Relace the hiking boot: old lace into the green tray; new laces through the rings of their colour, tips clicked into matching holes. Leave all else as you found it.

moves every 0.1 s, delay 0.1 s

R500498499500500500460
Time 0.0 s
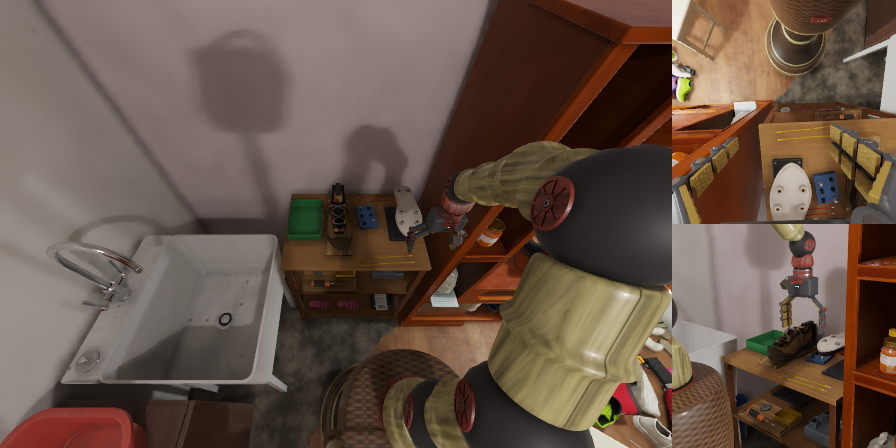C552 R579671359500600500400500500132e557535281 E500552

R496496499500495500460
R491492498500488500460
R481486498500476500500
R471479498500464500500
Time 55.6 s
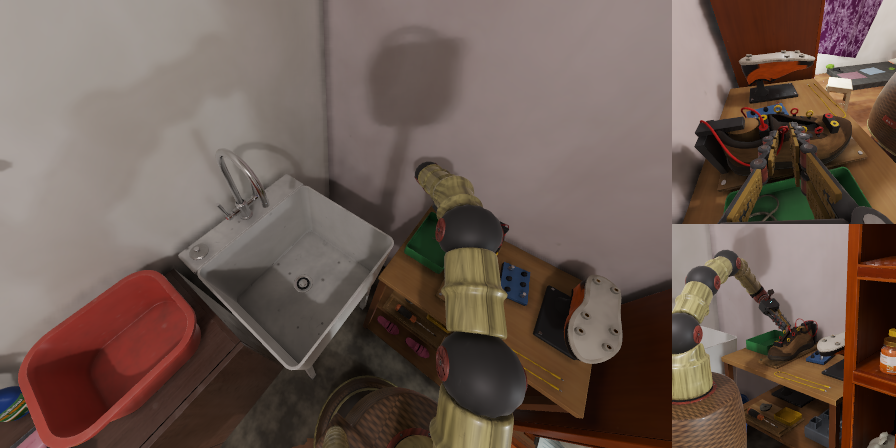C554 R619675362557549435425500434017e563593313 E539554

R495486503502499501500
R496484502505498503503
R497486499509495506500
R500487494514493510500
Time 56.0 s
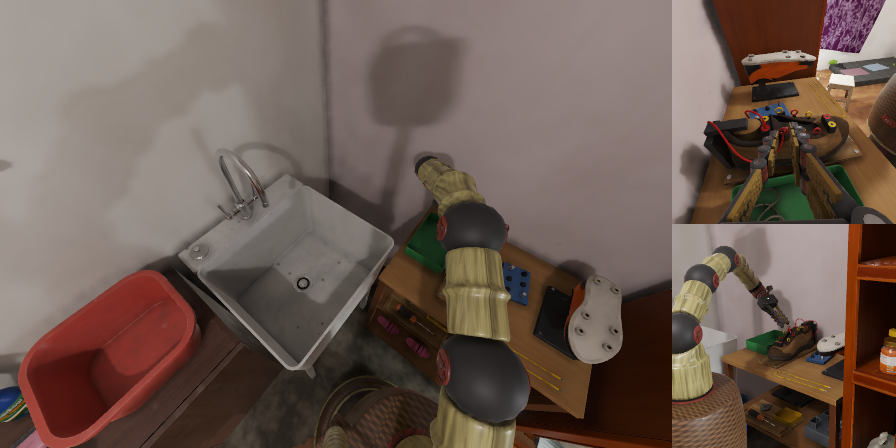C554 R617671363558552437426501433017e562589312 E539554

R502489490519491513500
R503491490521491514500
R503492490521491514500
R503493490521491515500
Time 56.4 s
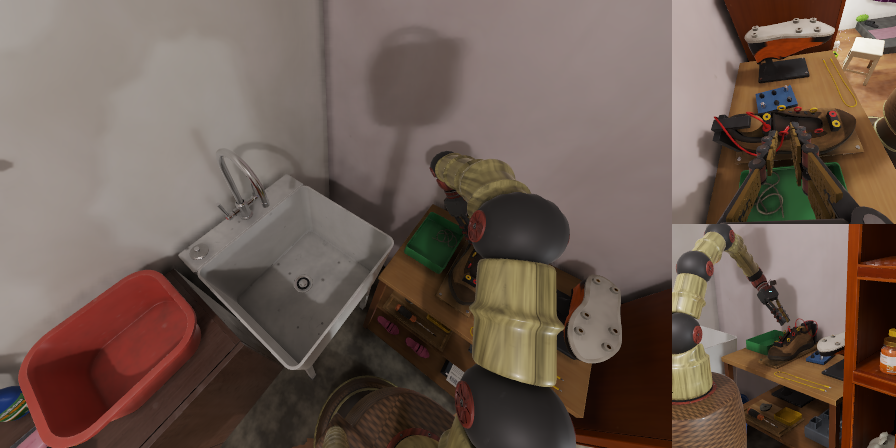C554 R617667361554574459434507425020e562567297 E539554

R504493490521492515500
R505493489521493515500
R505495489521493515500
R506498488522494514500
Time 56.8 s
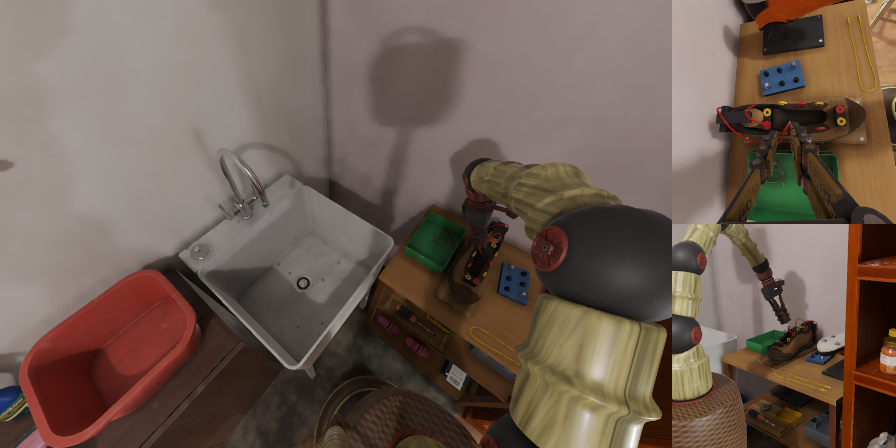C554 R619665357537593494441519421020e565550277 E539554

R508502488522496512500
R509504489518497509500
R508504492513498506500
R505502495508500503500
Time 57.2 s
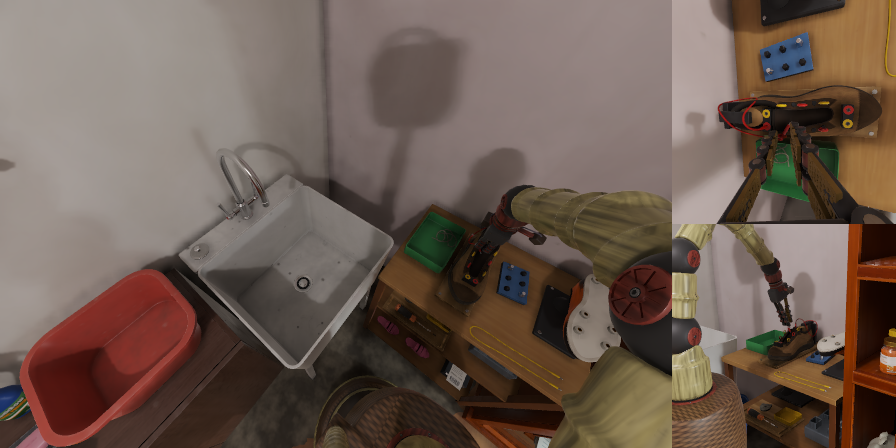C553 R622666353523595522442532425020e568542261 E539554

hold
R501498498
hold
hold
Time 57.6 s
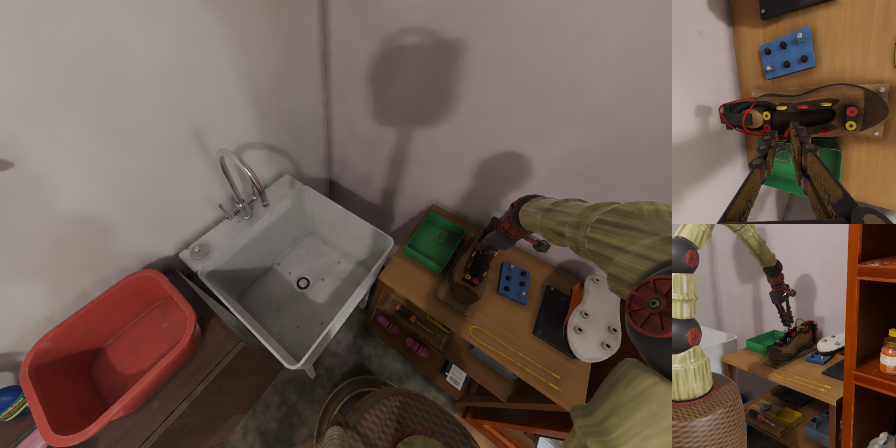C554 R623667352521594527441534427020e569541258 E539554

hold
hold
hold
R500498498
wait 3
R500503499500500500497
R500509500
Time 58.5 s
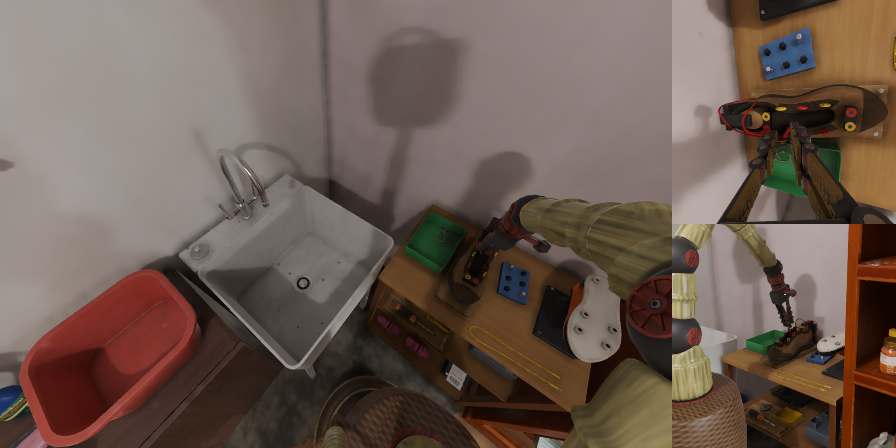C554 R623667352521594527441534427020e569541258 E539554

R500512501
R501512502
R501511501
R502509501
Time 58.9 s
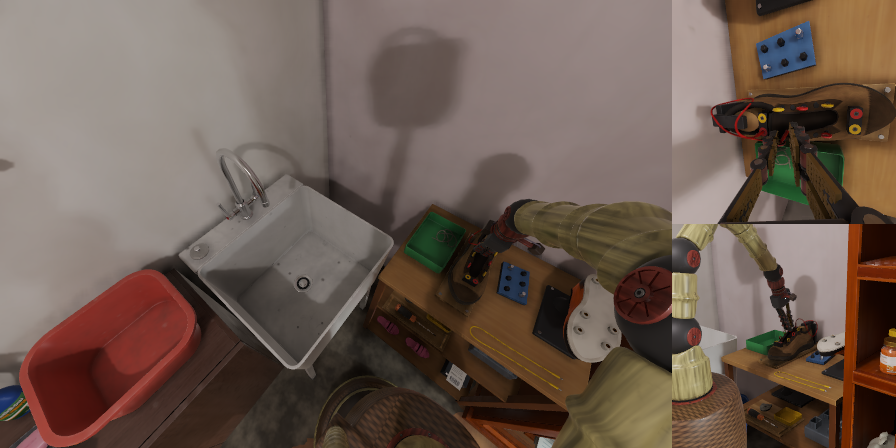C554 R623672353521594526441534427017e570543261 E539554

R502505500
R501504500
hold
hold
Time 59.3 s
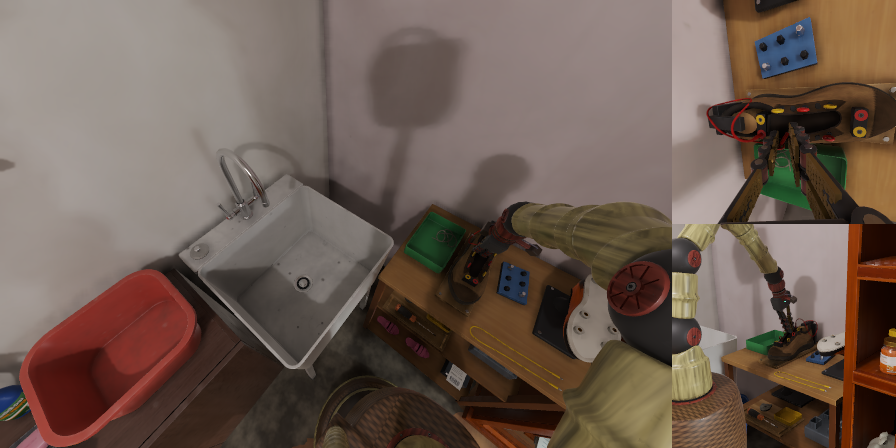C553 R624675354522594527441534427017e571544263 E539554

hold
R501502499500500500491
R501502499500500500491
R501502499500500500491
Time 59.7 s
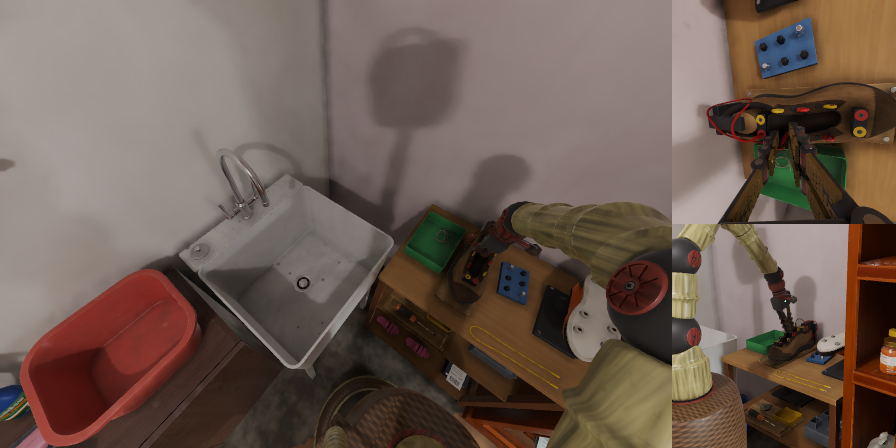C553 R624675354522594526441534427017e571544263 E539554

hold
hold
R500502499500500500486
hold
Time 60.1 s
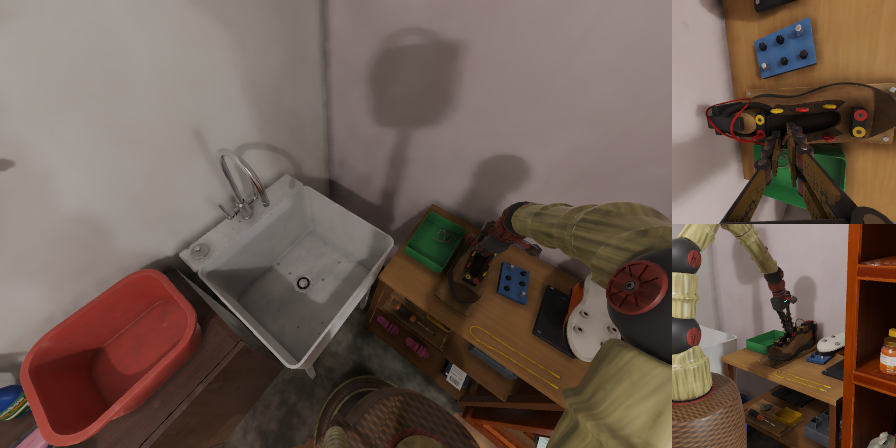C553 R624675354521594526441534427009e571544263 E539554

hold
hold
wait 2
R502501499
R502500498
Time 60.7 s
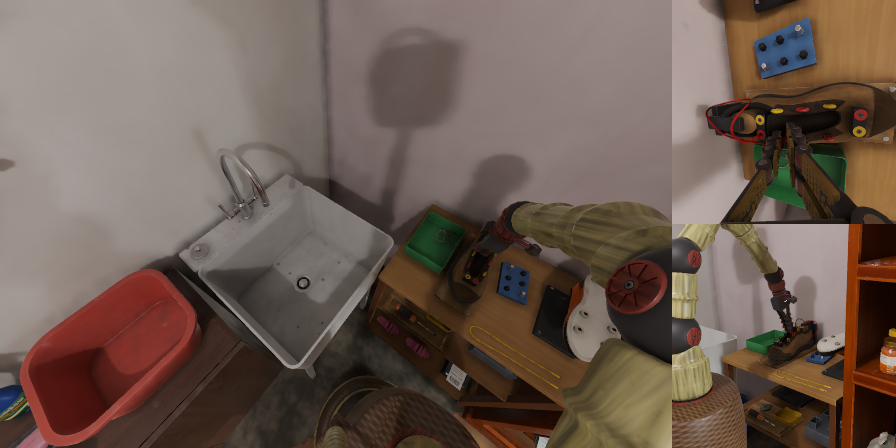C553 R624675354521594526441534427008e571544263 E539554

R503497496
R504494493
R505491492499500501500
R503485492498500502500
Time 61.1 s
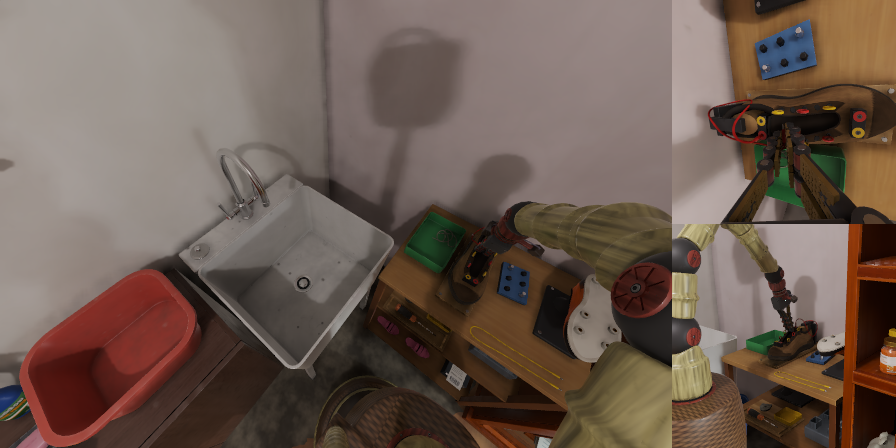C554 R625674353521594526441534427005e571544262 E539554

R501480494494500505500
R501480494489500508500
R502480496486500511500
R502482497485500513500
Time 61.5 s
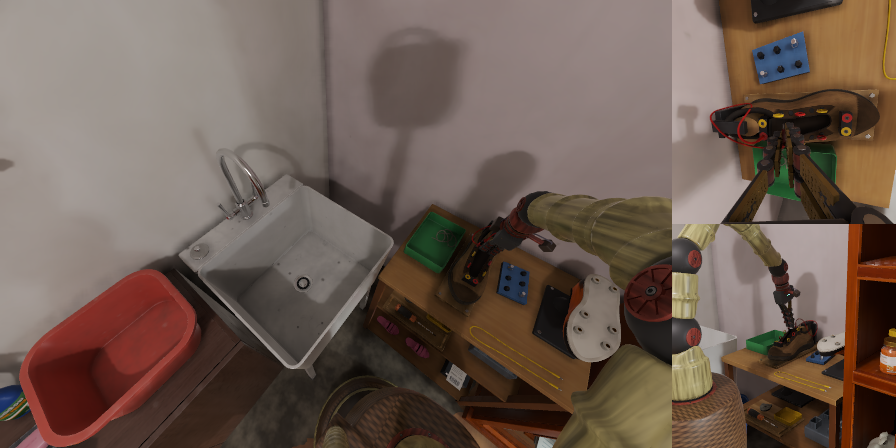C553 R625668350515597518439524424004e572542262 E539554

R502486498488500510500
R501490498492500507500
R500494497496500503500
hold
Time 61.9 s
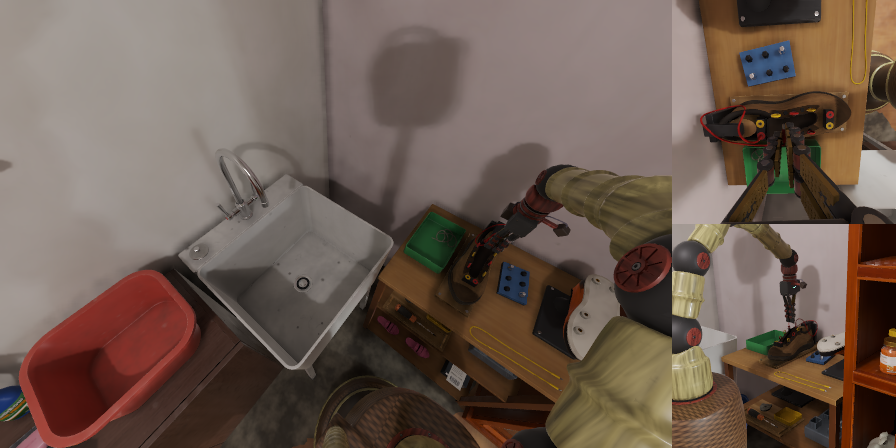C554 R626662349501600501437502422004e577546267 E539554

hold
hold
R500499499
hold
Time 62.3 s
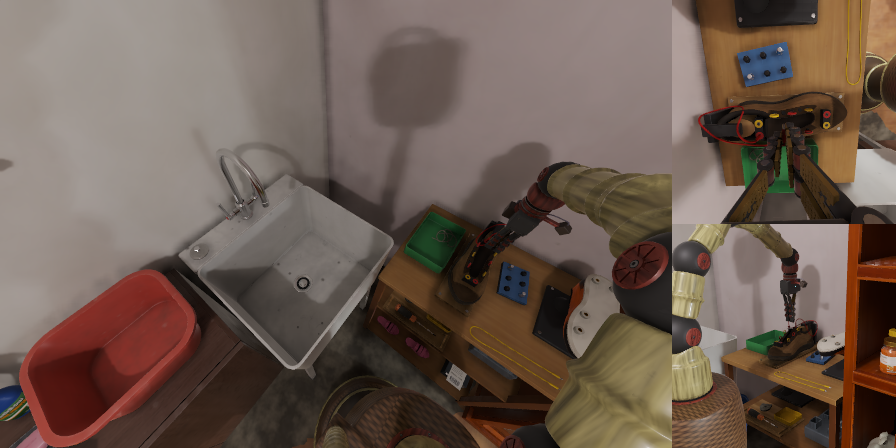C554 R626662349500600500437500422004e577546268 E539554

hold
R500498499
hold
R500499499
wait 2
R504498494500503501500
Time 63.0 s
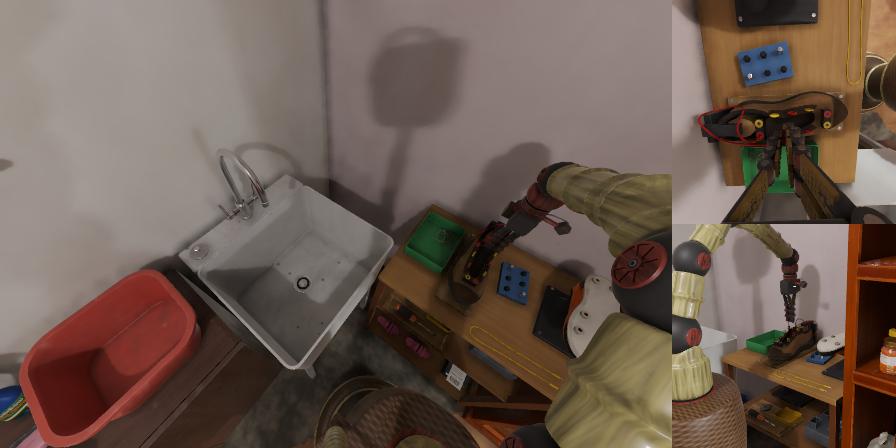C554 R626662349500600500437500422004e577546268 E539554

R510498488500506501500
R519499479500512500500
R525501473500516500500
R527508471500517500500
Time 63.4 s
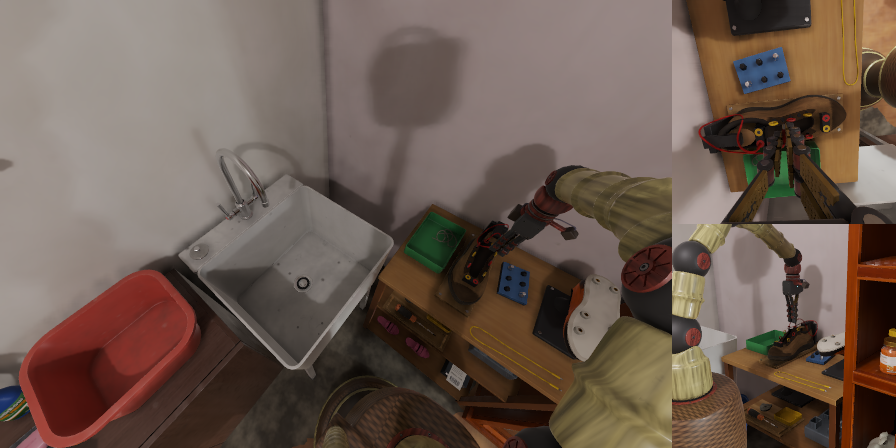C554 R630662345499600500431500428004e579546266 E539554

R527516473499516500500
R525526476499515499500
R523531479500513499500
R521533481500512499500
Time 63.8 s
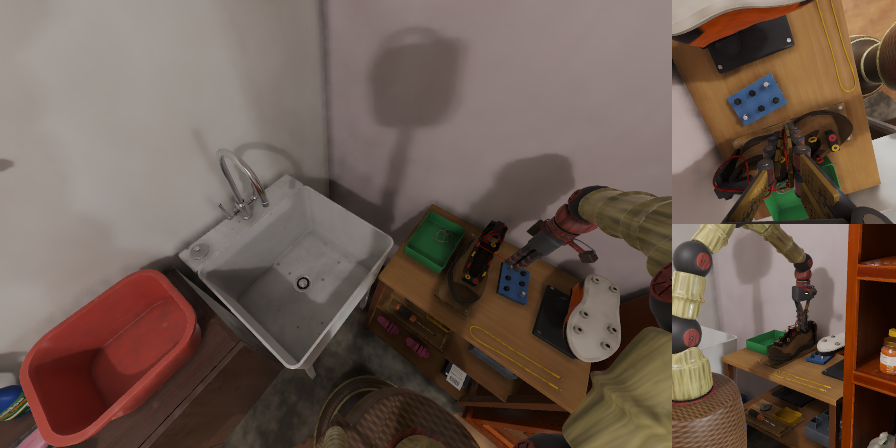C554 R640669335499600500416499446004e584547264 E539554

R519530483500511500500
R515523486500508500500
R510514491500505499500
R504505495500503499500
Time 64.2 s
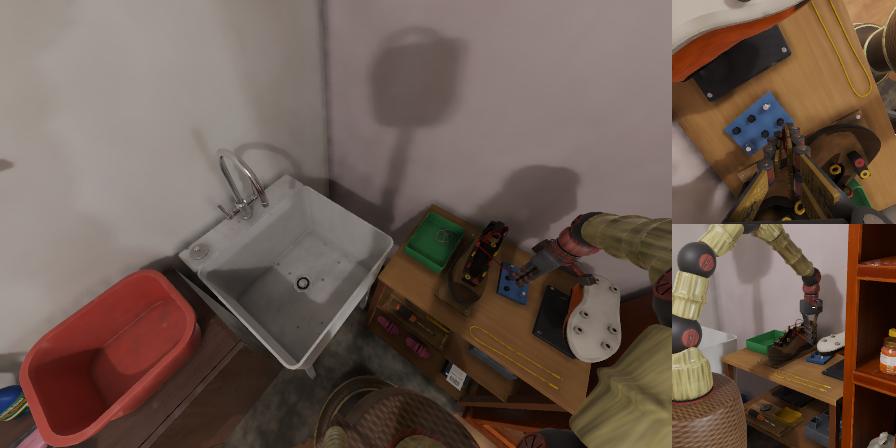C554 R647681329499600500409499459004e591552265 E539554

hold
hold
hold
R500499499
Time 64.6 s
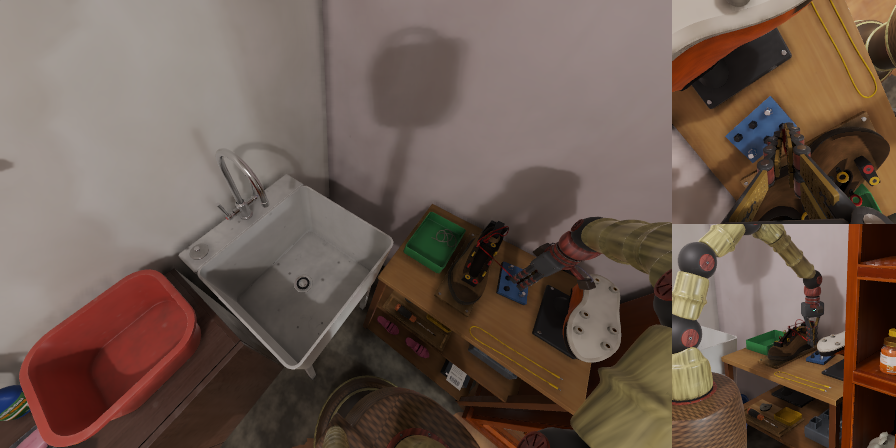C554 R649683327500600500407500462004e592553265 E539554

R499500495
R497501489500502500500
R493504479500504500500
R490506469501507500500
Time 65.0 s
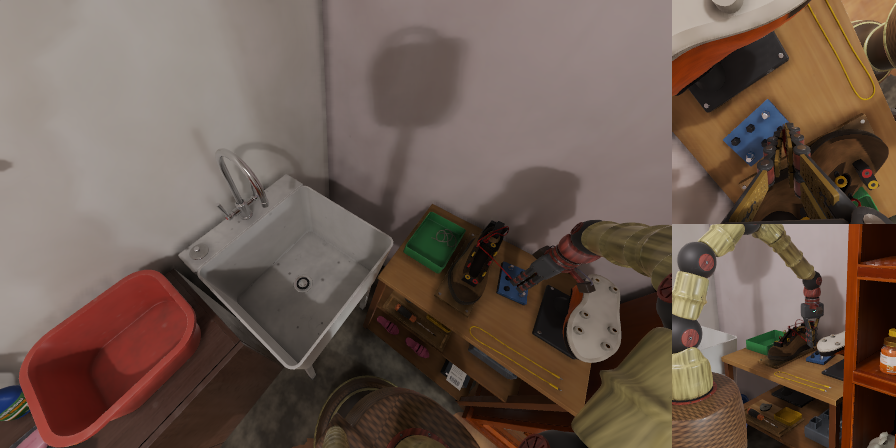C554 R648685325500600500407500464004e591552264 E539554

R487509460500508500500
R486511456500509500500
R487513457499509500500
R489514460499508500500
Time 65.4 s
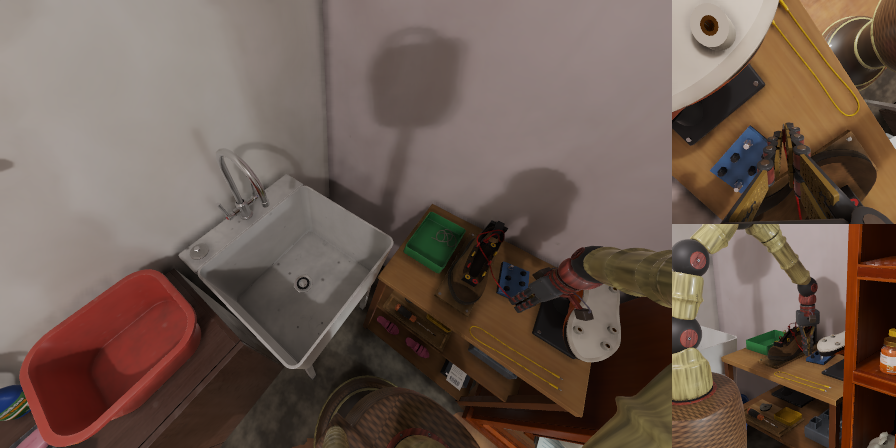C554 R643689309500600501403500475004e589548257 E539554

R492516468500506500500
R495520478500504500500
R498520489
R499518497
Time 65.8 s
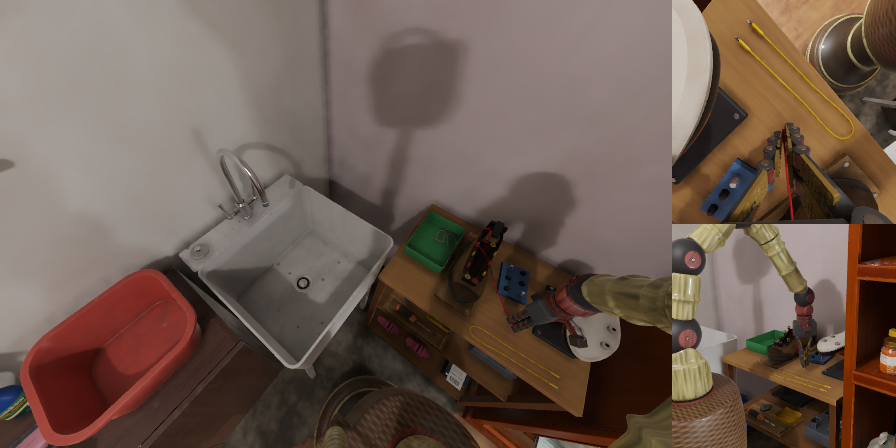C553 R640697298500600500401500483004e589548253 E539554

R499512501
R498507502
R499502501
R499500500
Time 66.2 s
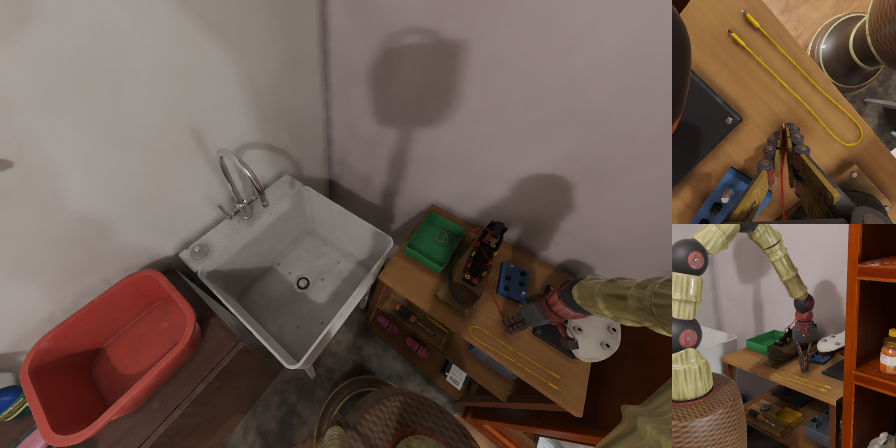C554 R640702298500600500402500483005e591550255 E539554

hold
hold
hold
R499500500500500500516
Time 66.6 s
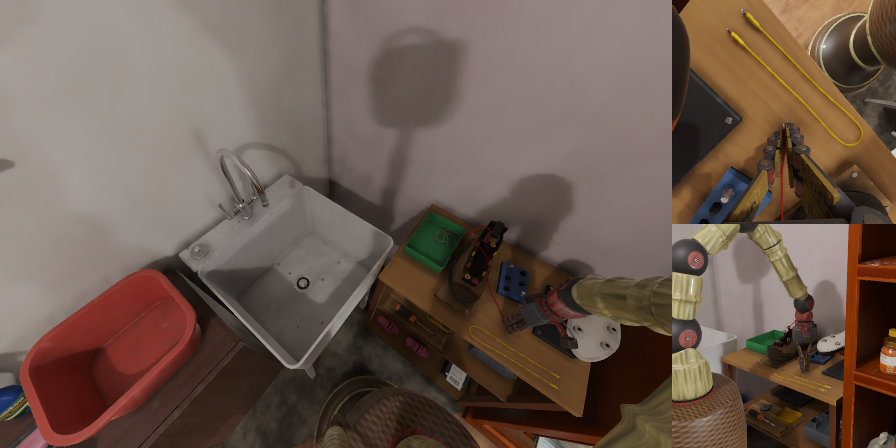C553 R640702298500600500402500483005e591551255 E539554

hold
hold
R499499499
hold
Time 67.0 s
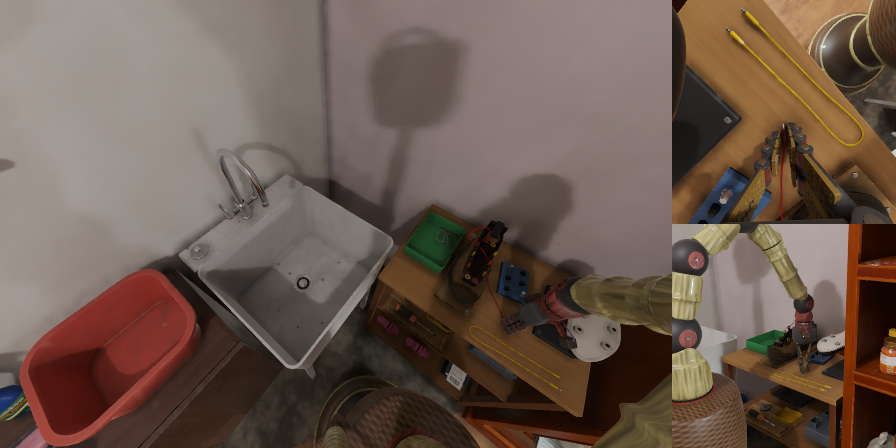C553 R640703298500600500402500483014e591551256 E539554

hold
R500497500
R500494501
R499491504
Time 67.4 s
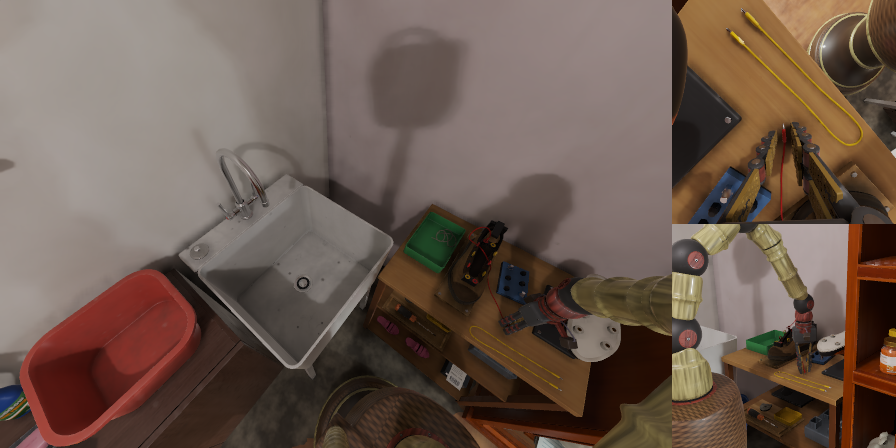C553 R640702298500600500402500483022e591551255 E539554

R498487509
R497486514
R496490519
R496495519
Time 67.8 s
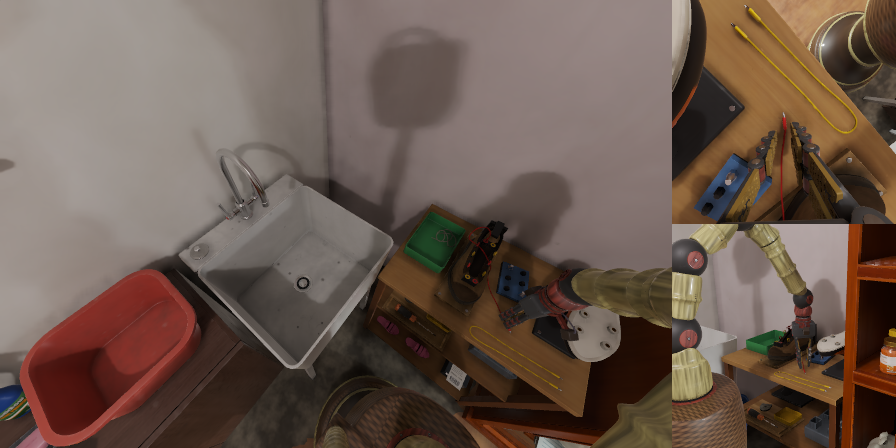C553 R639698302500600500402500483022e589549256 E539554

R496499515
R498499510
hold
hold
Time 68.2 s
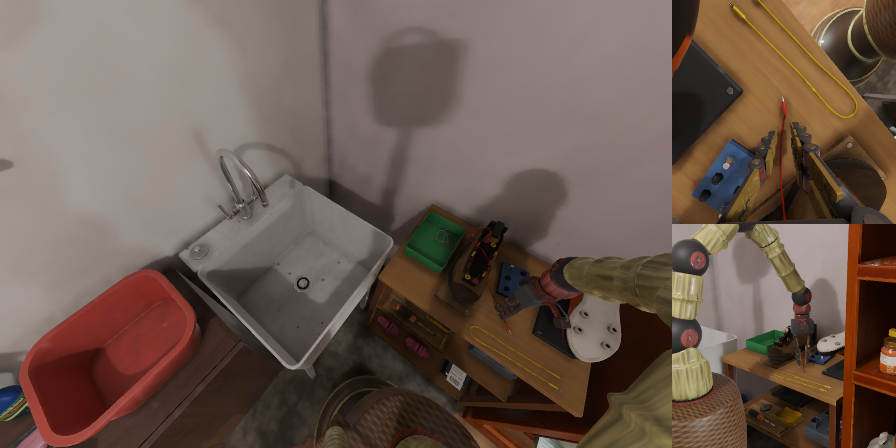C554 R638697309500600499402500483022e589550259 E539554

hold
hold
hold
hold
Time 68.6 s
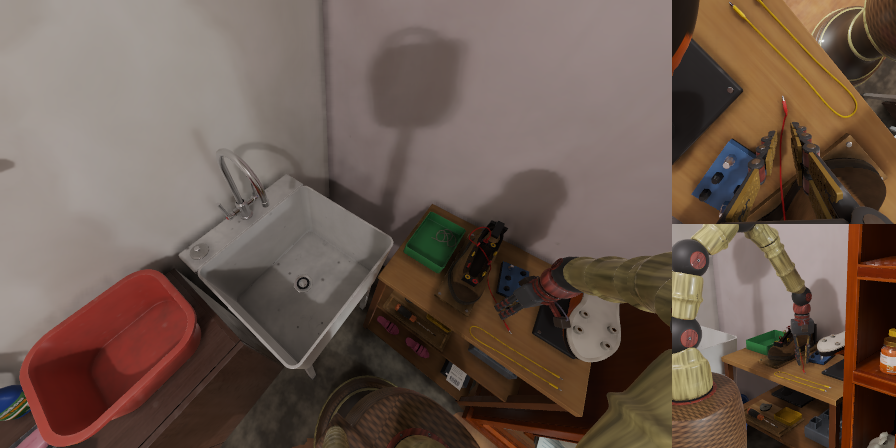C554 R638697309500600500402500483022e589550259 E539554

hold
hold
hold
hold
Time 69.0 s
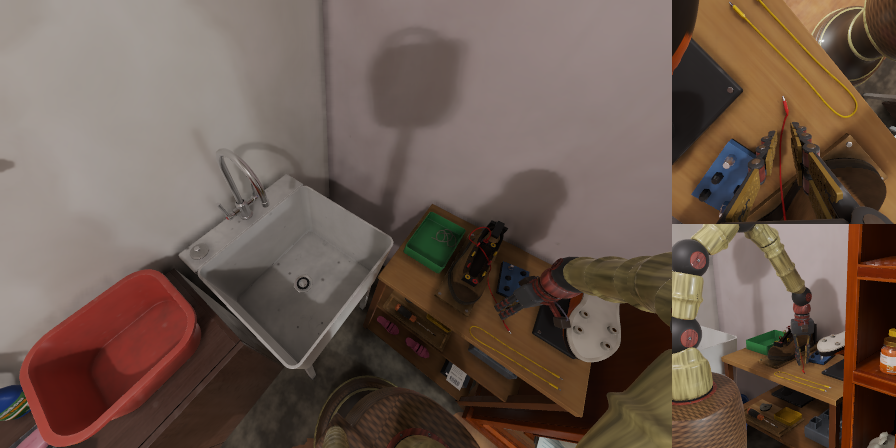C554 R638697309500600500402500483022e589550259 E539554

hold
hold
hold
hold
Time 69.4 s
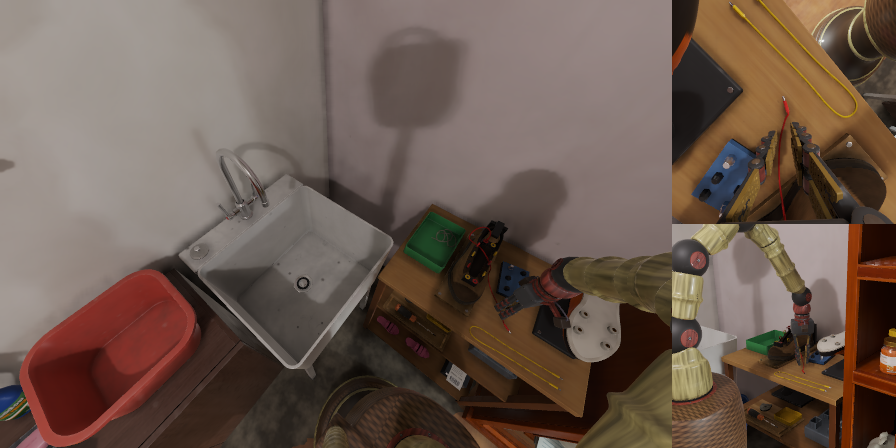C554 R638697309500600500402500483022e589550259 E539554

hold
hold
hold
hold
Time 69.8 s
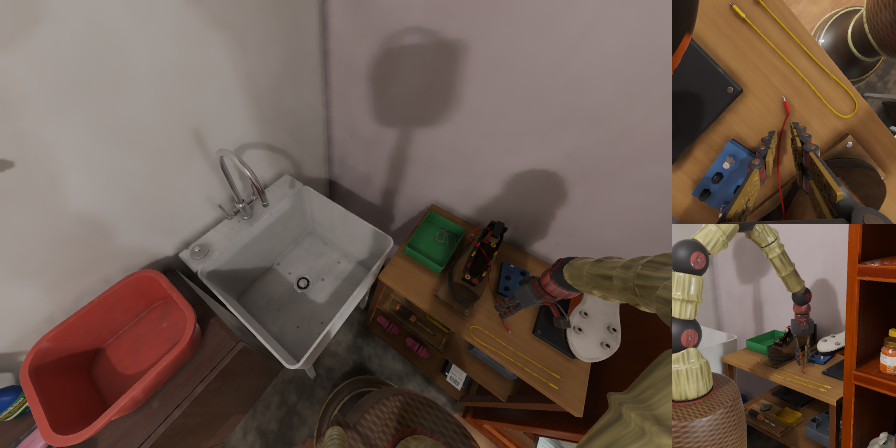C554 R638697309500600500402500483022e589550259 E539554

hold
hold
hold
hold
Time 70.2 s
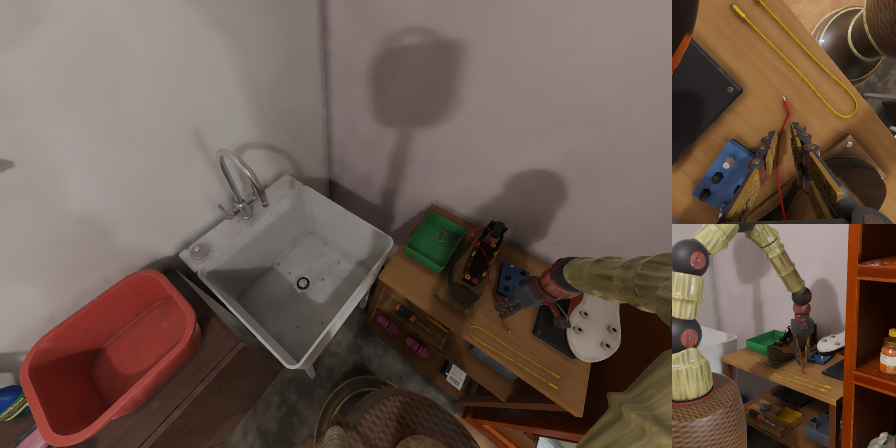C554 R638697309500600500402500483022e589550259 E539554

hold
hold
hold
hold
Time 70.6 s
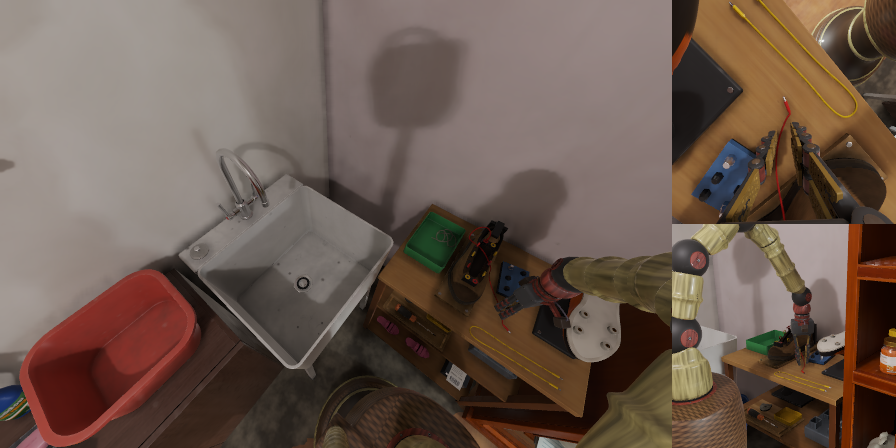C554 R638697309500600500402500483022e589550259 E539554

hold
hold
hold
hold
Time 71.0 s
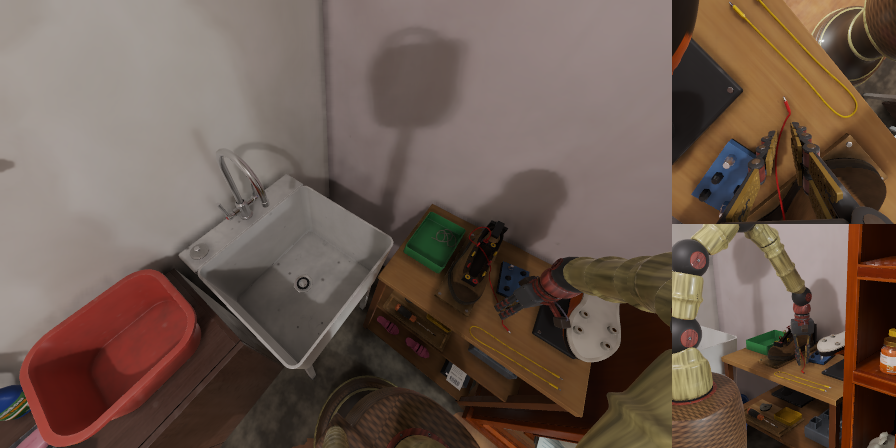C554 R638697309500600500402500483022e589550259 E539554

hold
hold
R499500497500501500500
R499502494500503500500
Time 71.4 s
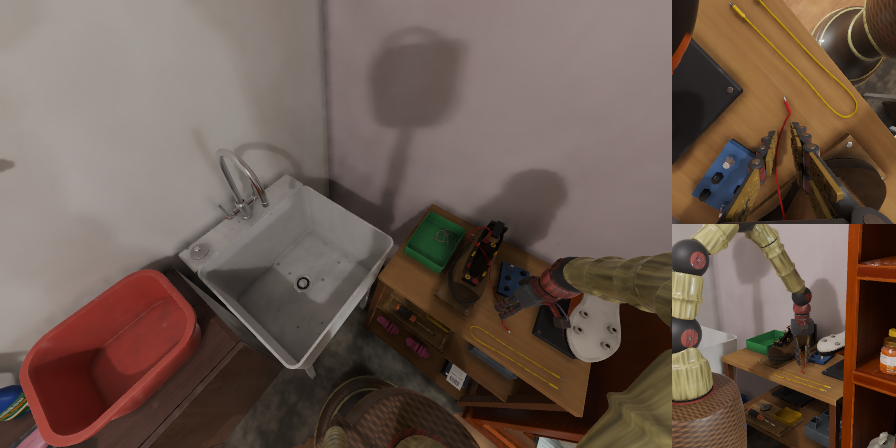C554 R638697309500600500402500483022e589550259 E539554

R499505489500505500500
R499506486500506500500
R498507486501505500500
R499506489501504500500
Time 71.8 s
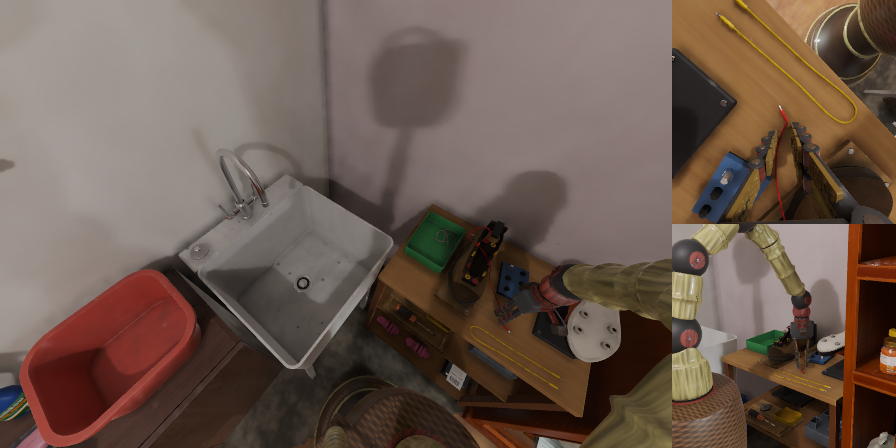C554 R637700305500600499401500489022e589551258 E539554

R499506493500503500500
R500506497
R500505499
R499503499
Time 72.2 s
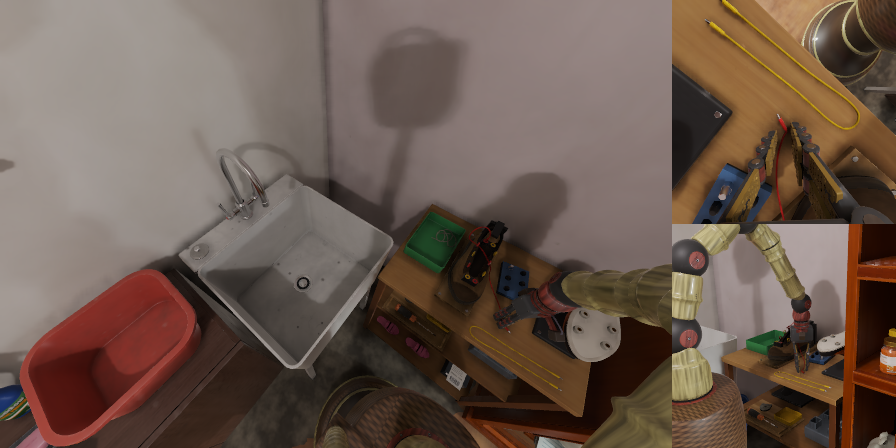C553 R637703303500600500400500493022e590551258 E539554

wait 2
R500502499500500500490
R499502499500500500490
R499502499500500500490
hold
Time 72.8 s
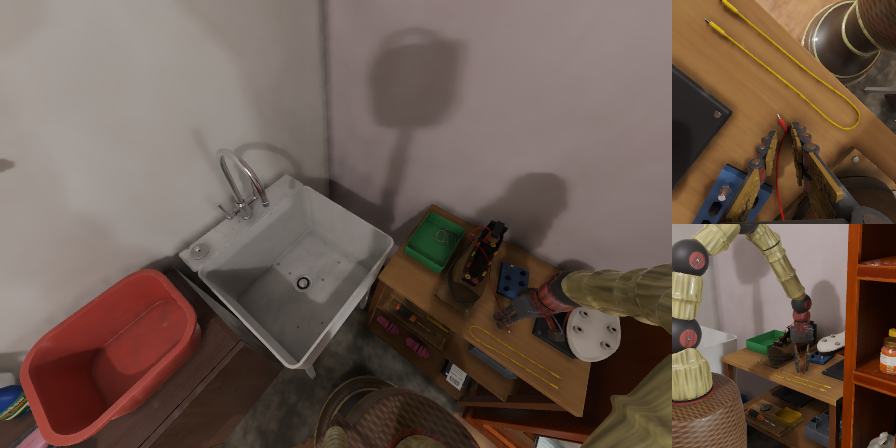C553 R638703303500600500400500493022e591552258 E539554

hold
R499502499500500500483
hold
hold
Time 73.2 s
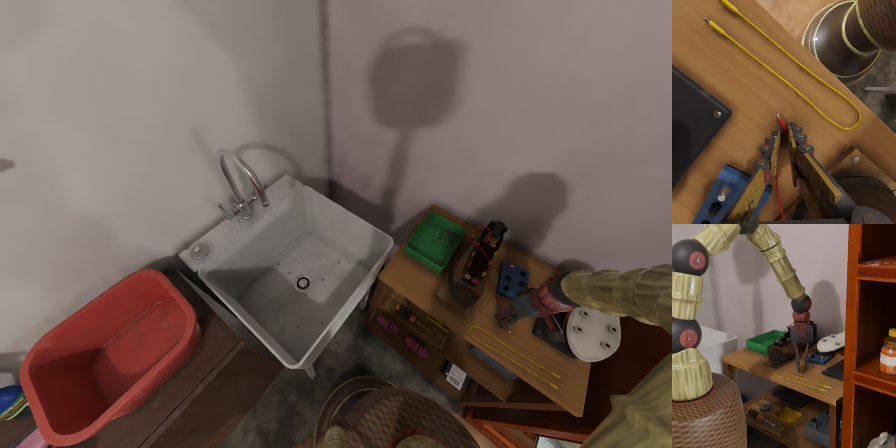C553 R637703303500600500400500493012e591552258 E539554

hold
hold
hold
hold
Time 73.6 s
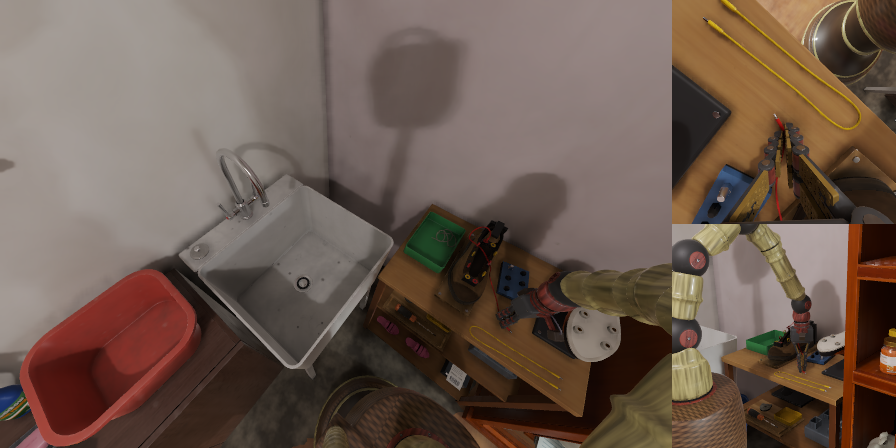C553 R637704303500600500400500493003e591552258 E539554

hold
hold
hold
hold
R499494498
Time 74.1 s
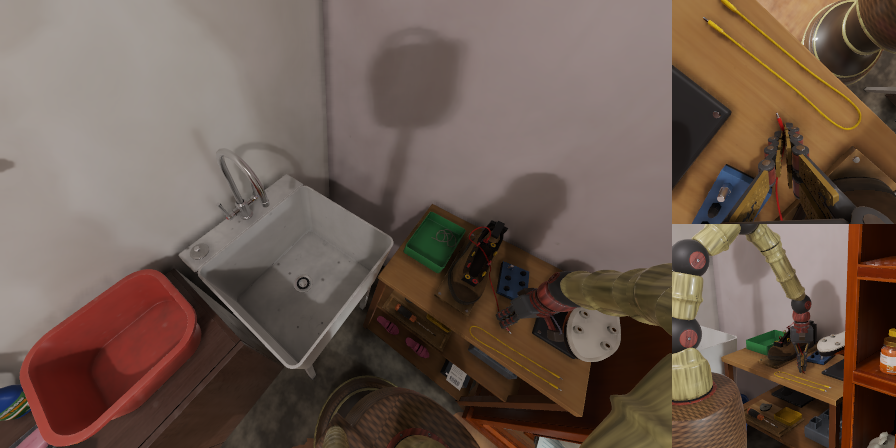C553 R637704303500600500400500493002e591552258 E539554

R500487499
R501475500500501500500
R502467502500504500500
R507462507500514500500
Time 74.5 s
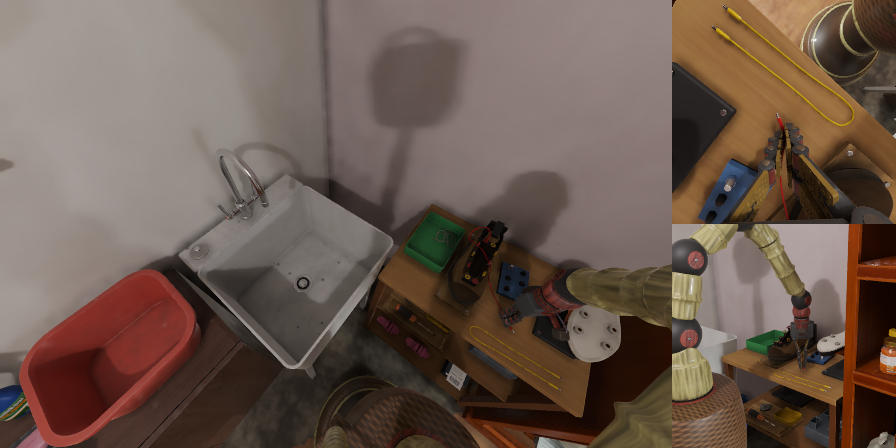C554 R637697303500600500400500494002e589550256 E539554

R514461514500525500500
R521463522500537501500
R526467527500545501500
R531473530500548500500
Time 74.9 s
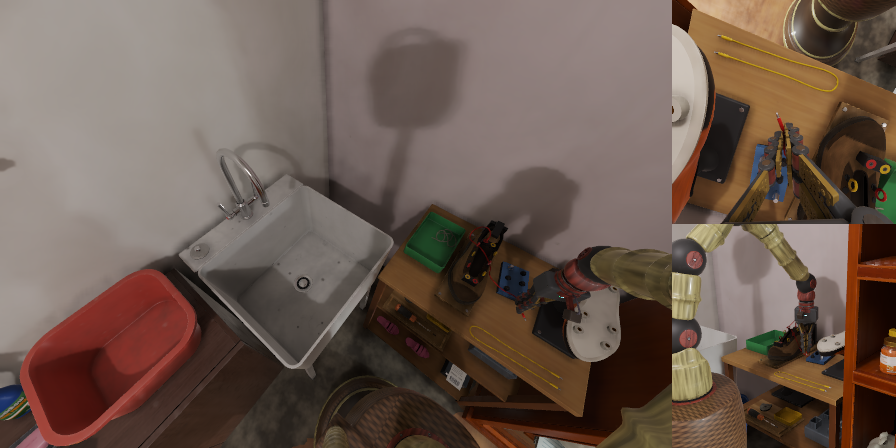C553 R644682310499600500406500535002e586545254 E539554

R532479531500548500500
R527486529500548500500
R519491526500548501500
R503494519499547503500
